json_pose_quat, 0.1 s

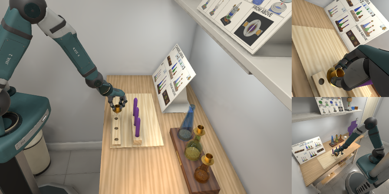R 392 350 107, 0 0 -100, 71 70 0, 18, tips 15 31 124, 22 64 125, 4 64 125. Base. Camera 634 -458 793, -10 80 -59, 98 17 7
{"arm": {"position": [0.392, 0.350, 0.107], "rotation": [0.000, 0.385, 0.923, 0.001], "gripper": 0.018, "thumb": [0.015, 0.031, 0.124], "index": [0.022, 0.064, 0.125], "middle": [0.004, 0.064, 0.125]}, "base": [0.000, 0.000, 0.000]}

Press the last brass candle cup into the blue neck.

{"arm": {"position": [0.418, 0.342, 0.157], "rotation": [0.000, 0.406, 0.914, -0.001], "gripper": 0.004, "thumb": [0.016, 0.044, 0.120], "index": [0.020, 0.055, 0.122], "middle": [0.005, 0.058, 0.123]}}
